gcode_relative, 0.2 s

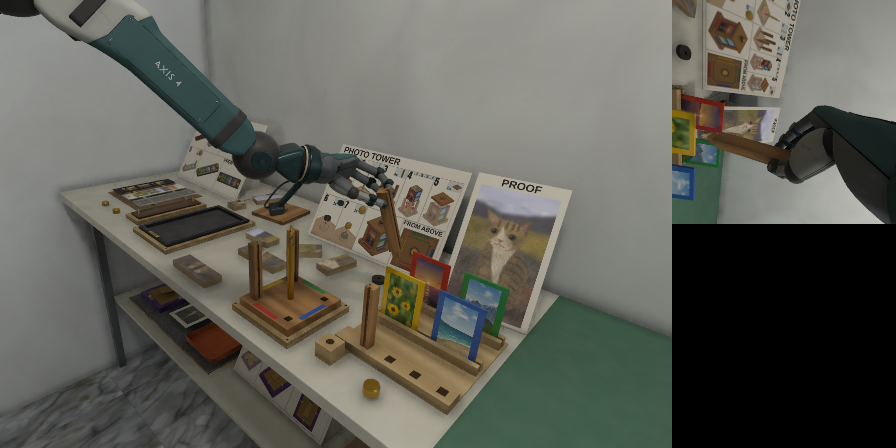R 38 -752 292, -53 -71 -46, 70 -67 23, 14, tips 16 31 124, 21 60 126, 4 60 125. Base. Camera -583 -396 535, 85 -36 -39, -38 -93 5

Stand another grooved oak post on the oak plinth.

G91 G1 X0.6 Y0.0 Z-0.2 A0.0 B0.0 C0.0 S0.0
M100 (base) -40.7 -0.9 2.8
